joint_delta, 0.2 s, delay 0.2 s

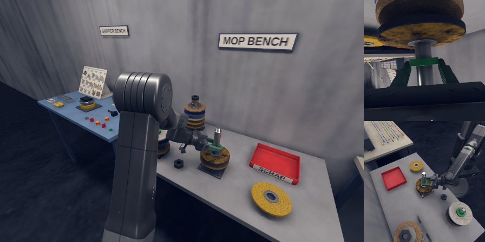R joints 50 38 81 104 -59 -70, 294 -544 147, -41 -81 -43, 89 -45 0, 54. Torso joints 346. Camera -95 -55 633, 71 -51 -50, -58 -81 0

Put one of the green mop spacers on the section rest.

R509416451570469351490
